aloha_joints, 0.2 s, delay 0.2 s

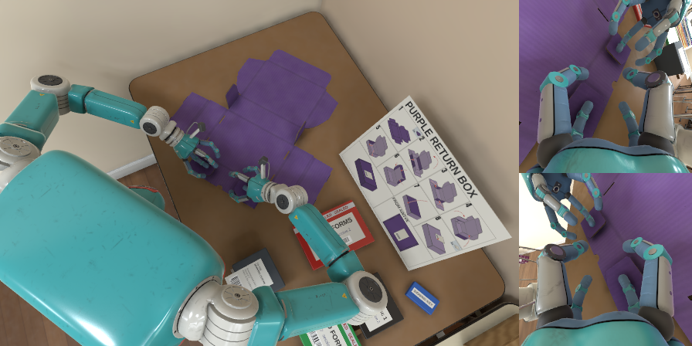R joints 40 54 -64 115 -86 34 -47, 345 -76 53, -2 82 -58, 2 -58 -82, 65, tips 0 -40 123, 40 0 123, 0 39 123, -40 0 123. L joints 44 49 -70 115 -99 31 -31, 342 35 51, 1 -81 -58, 1 -58 81, 64, tips 0 40 123, 39 0 123, 0 -38 123, -39 0 123. Torso joints 411. Base. Camera 122 -297 1018, 28 18 -94, 53 -85 -1
[0.769, 0.857, -1.219, 2.014, -1.727, 0.541, -0.549, 0.51, 0.000, 0.040, 0.123, 0.039, 0.000, 0.123, 0.000, -0.038, 0.123, -0.039, 0.000, 0.123, 0.691, 0.949, -1.126, 2.010, -1.506, 0.602, -0.826, 0.52, 0.000, -0.040, 0.123, 0.040, 0.000, 0.123, 0.000, 0.039, 0.123, -0.040, 0.000, 0.123, 0.411, 0.000, 0.000, 0.000]

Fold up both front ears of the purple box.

[0.788, 0.876, -1.211, 2.046, -1.751, 0.570, -0.497, 0.60, 0.000, 0.042, 0.123, 0.041, 0.000, 0.123, 0.000, -0.047, 0.123, -0.041, 0.000, 0.123, 0.715, 0.974, -1.124, 2.040, -1.520, 0.620, -0.775, 0.54, 0.000, -0.039, 0.123, 0.040, 0.000, 0.123, 0.000, 0.040, 0.123, -0.040, 0.000, 0.123, 0.411, 0.000, 0.000, 0.000]
